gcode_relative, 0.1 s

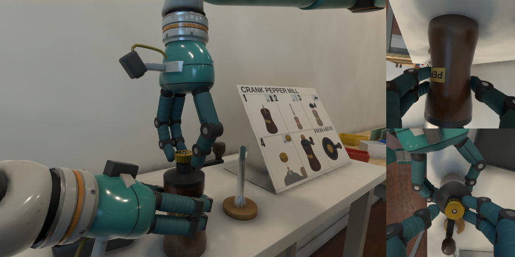R 374 -228 151, 0 -1 -100, 100 -6 0, 30, tips 0 -24 145, 12 23 146, -12 24 147. L 380 -223 76, 14 -90 -41, 99 16 -1, 47, tips 0 32 145, 12 -31 146, -12 -33 146. Base. Camera 177 -62 231, 73 -66 -17, -67 -74 0

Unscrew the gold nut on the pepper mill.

T1 G91 G1 X0.4 Y0.5 Z0.3 A0.0 B0.0 C-12.7 S31.9
T1 M100 (index) 0.0 1.2 0.0
T2 G91 G1 X0.0 Y0.0 Z0.0 A0.0 B0.0 C0.0 S32.0
